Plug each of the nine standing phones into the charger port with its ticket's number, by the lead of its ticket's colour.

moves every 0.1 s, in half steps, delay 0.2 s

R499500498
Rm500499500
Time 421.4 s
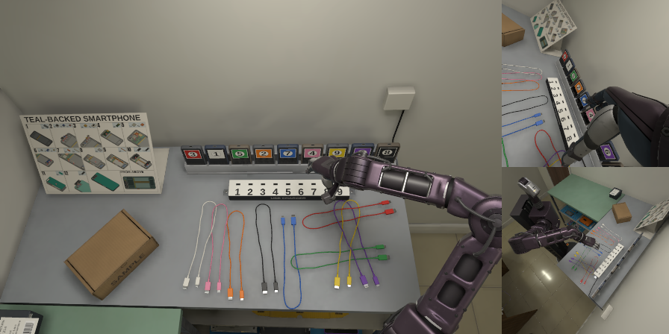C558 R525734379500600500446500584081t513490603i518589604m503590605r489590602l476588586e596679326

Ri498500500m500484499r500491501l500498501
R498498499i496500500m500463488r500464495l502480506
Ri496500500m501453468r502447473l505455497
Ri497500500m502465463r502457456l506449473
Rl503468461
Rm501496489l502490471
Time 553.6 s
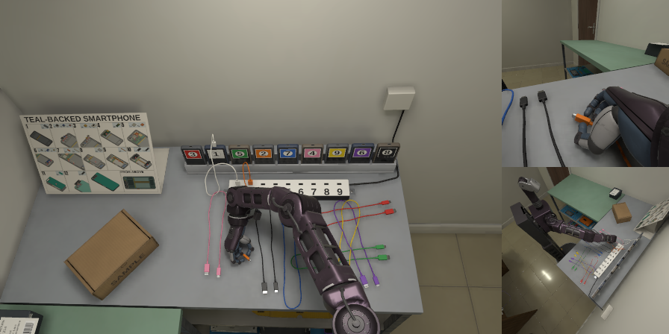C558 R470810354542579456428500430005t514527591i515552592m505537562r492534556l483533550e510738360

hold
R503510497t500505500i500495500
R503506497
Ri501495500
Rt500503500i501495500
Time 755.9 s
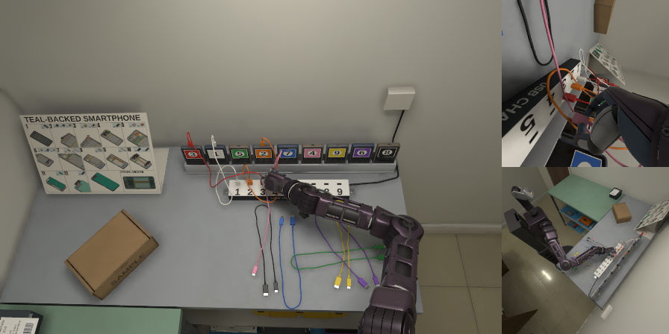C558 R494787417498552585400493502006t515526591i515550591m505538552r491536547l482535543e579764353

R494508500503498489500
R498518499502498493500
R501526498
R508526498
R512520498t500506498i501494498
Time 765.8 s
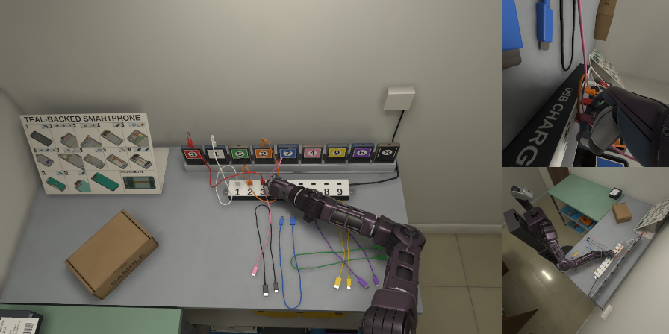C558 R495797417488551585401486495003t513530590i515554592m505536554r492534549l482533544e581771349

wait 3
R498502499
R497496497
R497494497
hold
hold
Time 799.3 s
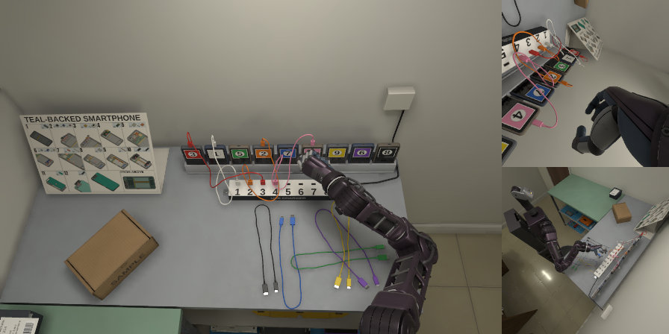C558 R523744407513535593403487518013t514521590i515558591m505536562r492534555l482533550e587772344

R481450506509494522500e459514510
R481442506511494524500e454514512
R481434506513494528500e448512514
R483424505513492529500e442508516
R494418506516492531500e438506515
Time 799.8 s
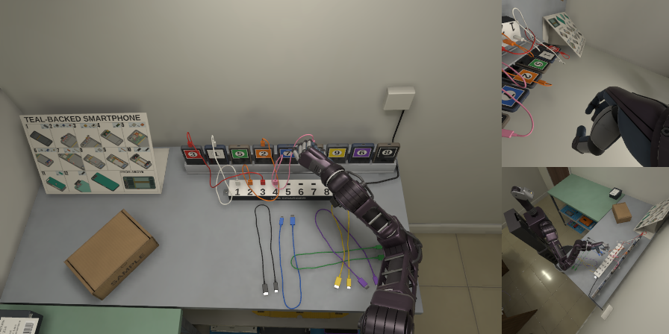C558 R519734409503531595405470513013t514521590i515558591m505536562r492534555l482533550e579776347

R513412509518496530500e433504514
R533412511517500528500e429502513
R545412511517500528500e425496515
R555414508520500530500e421492514
R561418507520502531500e419482514
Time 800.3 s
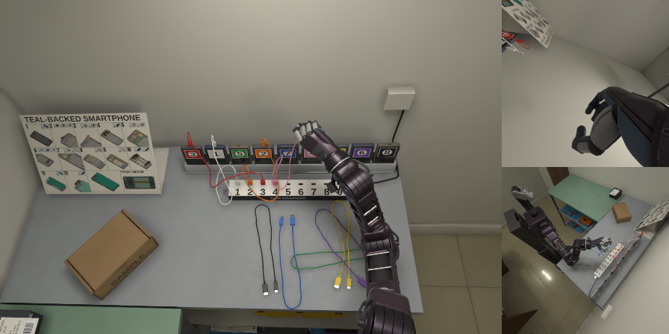C558 R520714411493518598415447504013t514521590i515558591m505536562r492534555l482533550e563776351

R566420505520502531500e417474515
R572422503521502533500e419462516
R578428501523502535500e421454514
R581434498524504537500e424446513
R585440497524506537500e428436512
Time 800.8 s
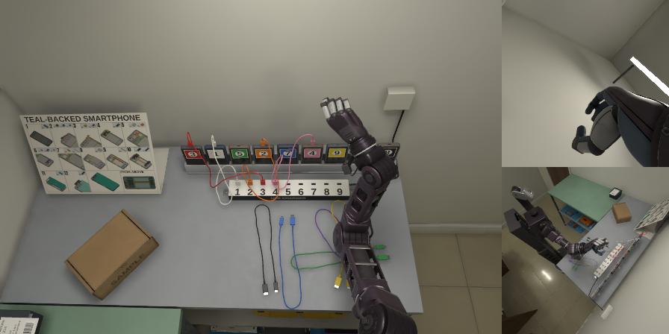C558 R535693414491500600432427493013t514521590i515558591m505536562r492534555l482533550e544771355

R586448494524506537500e434428510
R588454494524506537500e440422508
R589460491524508539500e447416506
R589466489524510539500e455410503
R586474488522510539500e465412500
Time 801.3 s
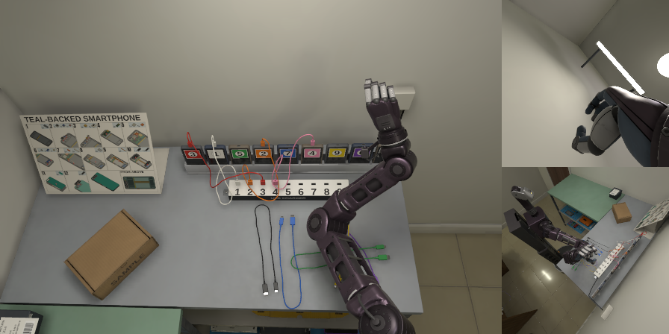C558 R553680414497480598453414481013t514521590i515558591m505536562r492534555l482533550e527755358

R584480489522512537500e472410498
R582486487520512538500e484410496
R580490488519512536500e490414495
R574494488517512536500e498414492
R569500487517512535500e504424493
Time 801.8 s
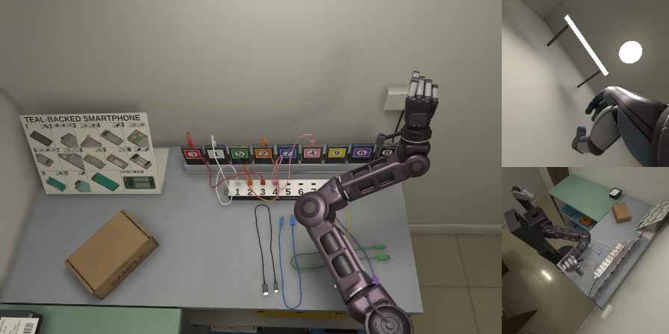C558 R577672411516462591482408465013t514521590i515558591m505536562r492534555l482533550e519733358

R563504487514512531500e510428491
R557504489511512530500e516430491
R551506490511510528500e516440491
R545506490510510526500e516448491
R539508490507508523500e519456492
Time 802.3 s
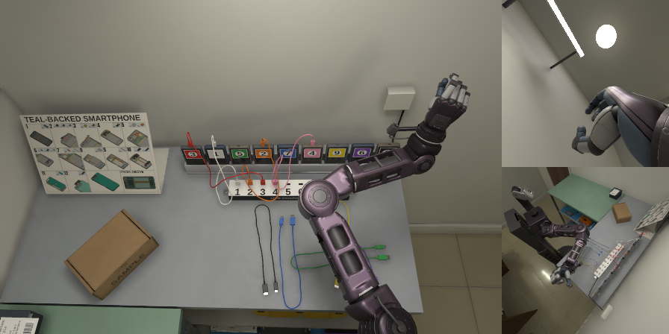C558 R594672409536457583504412453013t514521590i515558591m505536562r492534555l482533550e520714356

R533506492506506519500e517462493
R527506492505506515500e515470493
R519504494504504511500e513478496
R513504494502504508500e510486497
R507502496
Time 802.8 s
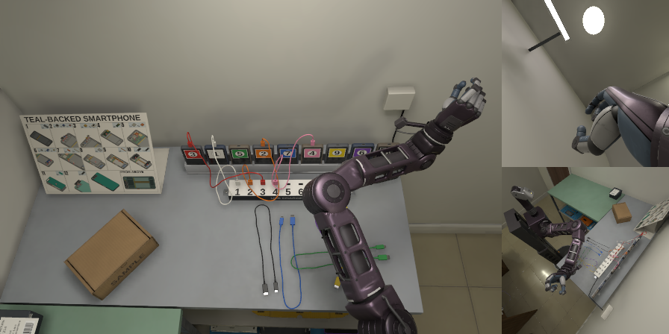C558 R605674407548460578516417447013t514521590i515558591m505536562r492534555l482533550e524704354

R501500498501500502500
hold
R499498496
hold
hold
